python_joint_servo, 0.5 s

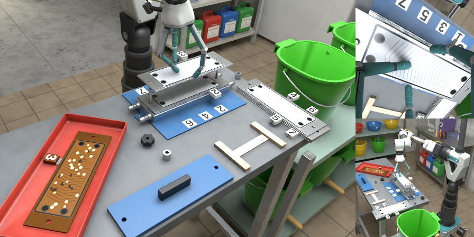R joints 122 68 -99 130 111 -87 -18, 464 -240 116, 2 16 -99, 16 97 16, 59, tips 0 -14 193, 46 10 199, -46 12 199. Torso joints 284. Base. Camera 987 -841 587, -51 58 -63, 72 69 7
arm.servo_j([2.123, 1.194, -1.724, 2.275, 1.929, -1.520, -0.320])
arm.gripper.move(0.059)
arm.move_thumb(0.000, -0.014, 0.193)
arm.move_index(0.046, 0.010, 0.199)
arm.move_middle(-0.046, 0.012, 0.199)
torso.move(0.284)
base.move(0.000, 0.000, 0.000)

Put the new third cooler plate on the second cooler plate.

arm.servo_j([2.079, 1.213, -1.833, 2.319, 1.812, -1.413, -0.321])
arm.gripper.move(0.044)
arm.move_index(0.007, 0.004, 0.191)
arm.move_middle(-0.007, 0.004, 0.191)
torso.move(0.281)
